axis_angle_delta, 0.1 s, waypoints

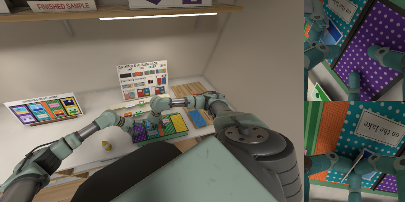R 396 -213 21, 4 10 -99, 40 91 11, 2, tips 0 -11 130, 6 5 128, -7 5 129. L 415 -115 37, -16 -60 -78, -74 60 -31, 44, tips 0 30 146, 26 -15 146, -27 -16 146. Base. Head -29 49. Camera 92 -37 685, 58 -32 -75, -48 -88 0

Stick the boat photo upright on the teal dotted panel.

right position: 0.0 -0.1 -0.1; rotation: -0.42 0.90 -0.06 0.1; gripper: 0.0; thumb: 0.0 0.6 -0.2; index: -0.5 -0.4 -0.3; middle: 0.5 -0.4 -0.3
left position: -0.1 0.0 -1.0; rotation: 0.70 -0.71 0.12 0.6; gripper: 5.4; thumb: 0.0 0.7 0.2; index: 0.0 0.0 0.0; middle: -0.7 -0.1 0.2
base: 0.0 0.0 0.0
head: 0.3 -0.1
